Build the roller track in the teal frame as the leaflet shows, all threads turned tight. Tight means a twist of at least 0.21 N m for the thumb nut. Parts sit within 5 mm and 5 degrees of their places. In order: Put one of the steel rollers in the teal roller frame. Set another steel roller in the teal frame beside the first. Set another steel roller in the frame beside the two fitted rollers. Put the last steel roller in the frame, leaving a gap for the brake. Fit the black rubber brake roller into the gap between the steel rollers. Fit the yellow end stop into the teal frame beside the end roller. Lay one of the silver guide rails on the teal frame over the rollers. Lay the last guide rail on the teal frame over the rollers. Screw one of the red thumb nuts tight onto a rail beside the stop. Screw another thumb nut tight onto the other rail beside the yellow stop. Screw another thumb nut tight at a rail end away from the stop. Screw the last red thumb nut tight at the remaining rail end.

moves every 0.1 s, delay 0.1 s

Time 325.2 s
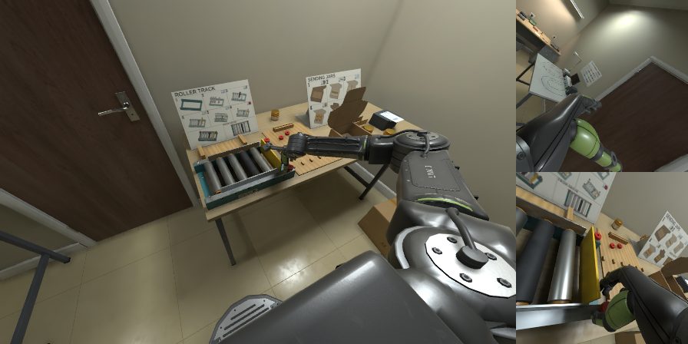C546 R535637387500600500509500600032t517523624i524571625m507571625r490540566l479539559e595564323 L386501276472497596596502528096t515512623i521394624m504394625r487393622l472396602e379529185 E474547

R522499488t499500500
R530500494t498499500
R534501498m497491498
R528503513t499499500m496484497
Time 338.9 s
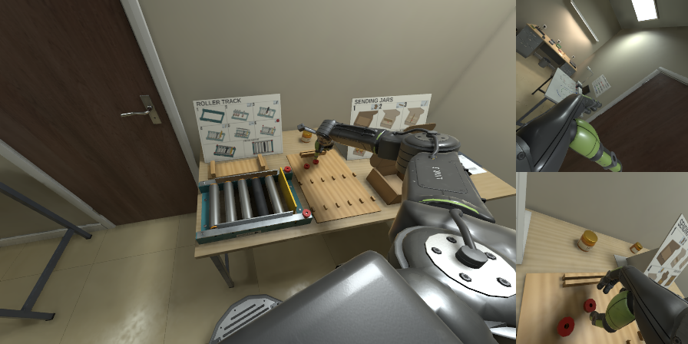C546 R578638410500600500551500586042t515519624i524576626m506575625r490540566l479539560e595564323 L386501276472497596596502528096t515512623i521394624m504394625r487393622l472396602e379529185 E474547

R502520497
R501518498e495505502
R500515498e494504504
R499510499
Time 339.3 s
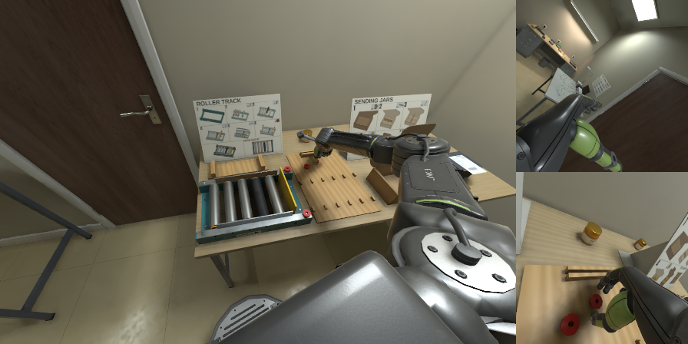C546 R579646409500600500551500586042t515519624i524576626m506575625r490540566l479539560e593567323 L386501276472497596596502528096t515512623i521394624m504394625r487393622l472396602e379529185 E474547

R500505499
hold
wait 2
Rt500506500i500494500m500495500
hold
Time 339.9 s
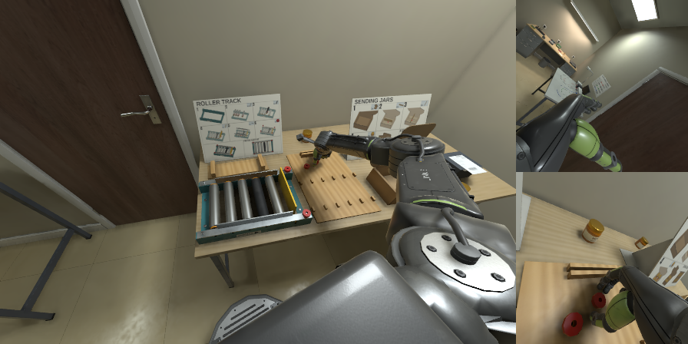C546 R579648409500600500551500586042t515519624i524575626m506575625r490540566l479539560e593568324 L386501276472497596596502528096t515512623i521394624m504394625r487393622l472396602e379529185 E474547

Ri500494500m500495500
Rt500505500i500494500m500495500
Rt500504500i500494500m500495500
Rt500504500i500494500m500495500
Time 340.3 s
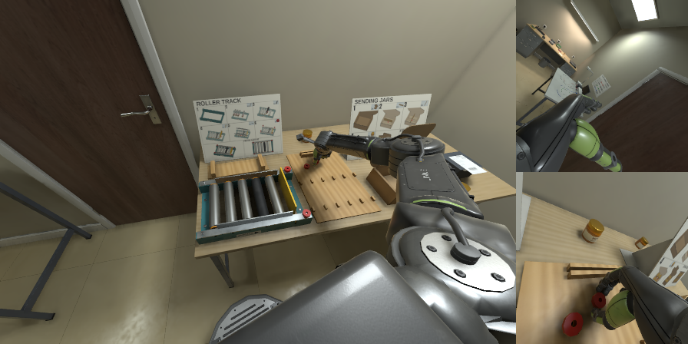C546 R579648409500600500551500586027t515526625i524567626m506568625r490540566l479539560e593568324 L386501276472497596596502528096t515512623i521394624m504394625r487393622l472396602e379529185 E474547

Rt500499500i500499500m500495500
Rm500498500
Rt501508498i499495499m500499499l500500499
Rt501515496i499492498m500497498r500500497l500500497
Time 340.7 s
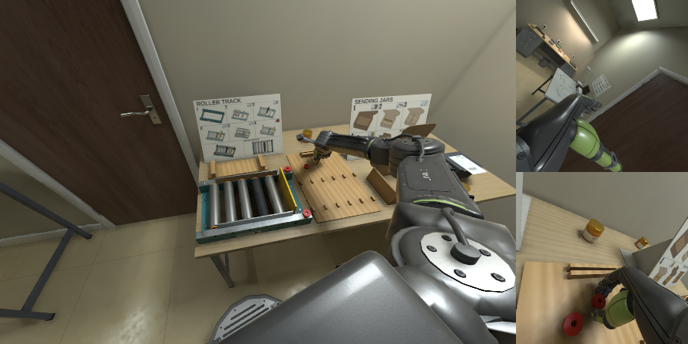C546 R579648409500600500551500586026t515525625i524566626m506565626r490540566l479539560e593568324 L386501276472497596596502528096t515512623i521394624m504394625r487393622l472396602e379529185 E474547

Rt501512498i499494499m500498499l501500497
Rt501511498i499493498m500496499r500500497
Rt501511498r500500497l501501497
Rt501512497m500495498
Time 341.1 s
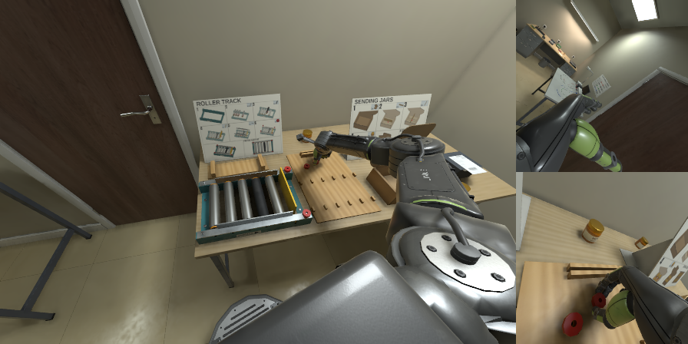C546 R579648409500600500551500586023t515527624i524565626m506565625r490540563l479539557e593568324 L386501276472497596596502528096t515512623i521394624m504394625r487393622l472396602e379529185 E474547

Rr500500497
Rr500501497l500500498
Rt501513497i498492498l500500498
R500495499r500501497l500500498
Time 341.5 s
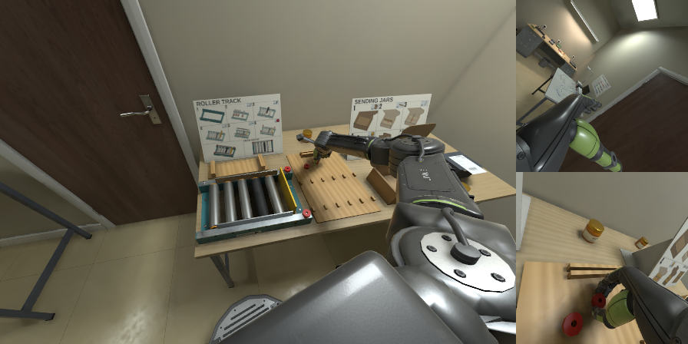C546 R579648409500600500551500586023t515527625i524565626m506565625r490541559l479540554e593568324 L386501276472497596596502528096t515512623i521394624m504394625r487393622l472396602e379529185 E474547

R500488499t501514496l500501498
R500479498502499499500m500495498r500501498
R500471496506498499500
R500468493510497498500i499491497r499501499l500501499
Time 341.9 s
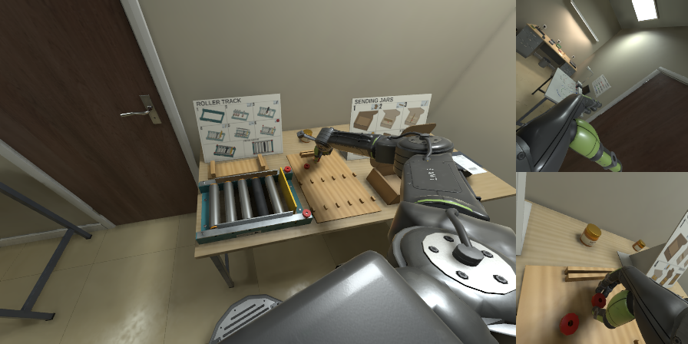C546 R579641409501600504549496587022t515528624i524565626m506565625r490542556l478541552e597565321 L386501276472497596596502528096t515512623i521394624m504394625r487393622l472396602e379529185 E474547

R500468490514496497500t502514496m500494498r499502499
R499470489516495496500t502515496i499490497
R499474489516495496500t502516496
R499478491514496497500
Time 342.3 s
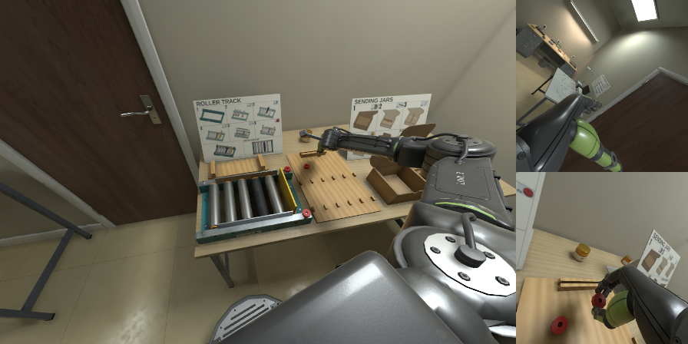C546 R579628406507596526543474586022t515528624i525564626m506565625r490543556l478542551e606561314 L386501276472497596596502528096t515512623i521394624m504394625r487393622l472396602e379529186 E474547

R499482492511496498500
R500488494507497499500
R500494497
R500498499501500500500
